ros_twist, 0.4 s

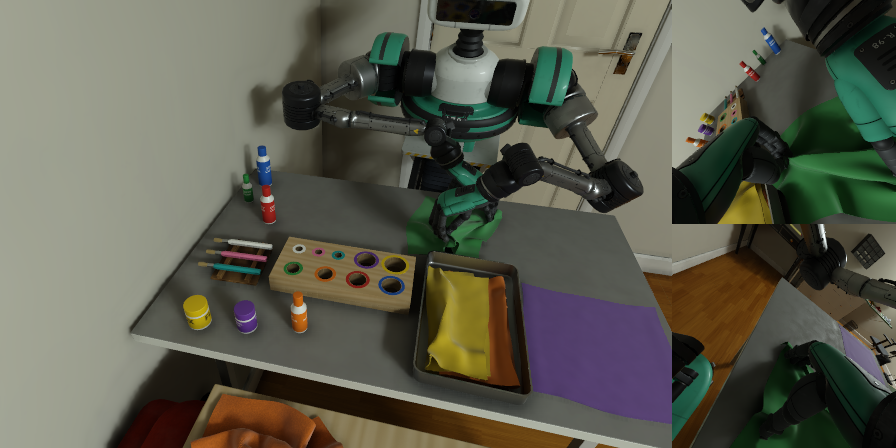R 320 75 15, 1 1 -100, 5 100 1, 96, tips 15 -12 123, 21 105 124, 4 104 126, -12 106 122, -28 105 102. L 478 43 50, 0 0 -100, -2 100 0, 0, tips 12 -48 121, 20 -55 126, 4 -57 126, -13 -49 121, -28 -51 110. Base. Camera 1244 30 630, -75 -24 -61, -32 95 1

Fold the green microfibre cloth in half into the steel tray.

right_twist: {linear: {x: -0.001, y: 0.000, z: 0.024}, angular: {x: -0.01, y: 0.01, z: 0.00}}
right_gripper: {position: 0.096}
right_thumb: {thumb_x: 0.000, thumb_y: 0.000, thumb_z: 0.000}
right_index: {index_x: 0.000, index_y: 0.000, index_z: 0.000}
right_middle: {middle_x: 0.000, middle_y: -0.009, middle_z: 0.001}
right_ring: {ring_x: 0.000, ring_y: 0.000, ring_z: 0.000}
right_little: {little_x: 0.000, little_y: 0.000, little_z: 0.000}
left_twist: {linear: {x: 0.000, y: 0.000, z: 0.000}, angular: {x: 0.00, y: 0.00, z: 0.00}}
left_gripper: {position: 0.000}
left_thumb: {thumb_x: 0.000, thumb_y: 0.000, thumb_z: 0.000}
left_index: {index_x: 0.000, index_y: 0.000, index_z: 0.000}
left_middle: {middle_x: 0.000, middle_y: 0.000, middle_z: 0.000}
left_ring: {ring_x: 0.000, ring_y: 0.000, ring_z: 0.000}
left_little: {little_x: 0.000, little_y: 0.000, little_z: 0.000}
cmd_vel: {linear: {x: 0.000, y: 0.000}, angular: {z: 0.000}}
